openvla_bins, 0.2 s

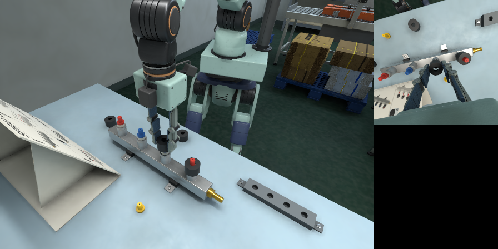R -58 38 528, -2 77 63, 82 37 -43, 38. Base. Camera 496, 3 -77 -63

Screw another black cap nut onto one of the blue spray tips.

128 134 132 128 128 128 0 128 128 128
